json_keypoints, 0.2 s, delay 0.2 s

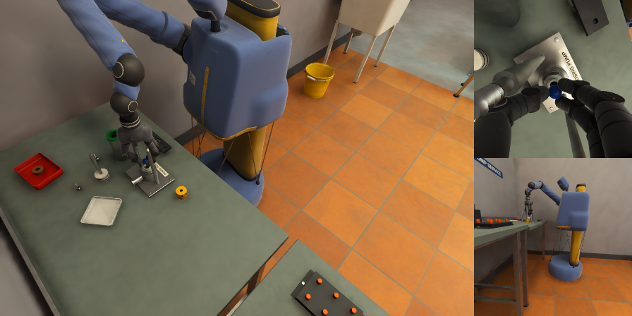R 534 212 909, -1 -1 -100, -91 41 1, 10, tips 0 -17 176, 15 16 178, -15 14 178. Base. Camera 689 932 1697, -42 -50 -76, -79 61 4
{"arm": {"points": [534.6, 212.6, 1029.4, 547.0, 205.9, 909.3, 520.1, 218.1, 909.5], "thumb": [0.0, -16.8, 176.2], "index": [15.2, 16.2, 177.9], "middle": [-15.2, 14.4, 178.1]}, "base": [0.0, 0.0, 0.000]}

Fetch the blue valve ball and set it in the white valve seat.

{"arm": {"points": [534.4, 212.4, 1018.5, 542.7, 208.1, 898.4, 524.5, 216.3, 898.6], "thumb": [0.0, -10.2, 173.7], "index": [15.2, 8.4, 175.1], "middle": [-15.2, 9.8, 176.3]}, "base": [0.1, 0.0, 0.000]}
